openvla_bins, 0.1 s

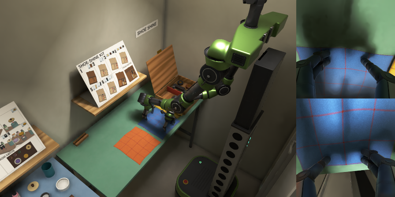R 161 220 1856, 0 74 67, 62 -52 58, 74, tips 0 -46 145, 12 45 147, -12 45 147. L 6 136 1951, -1 77 64, 62 -50 60, 75, tips 0 46 145, 12 -46 146, -12 -45 147. Base. Camera 2240, 0 -75 -66

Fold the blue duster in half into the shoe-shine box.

128 128 128 128 128 128 153 128 128 129 128 128 128 128 128 128 128 128 128 128 128 128 152 128 128 128 128 128 128 128 128 128 128 128 128
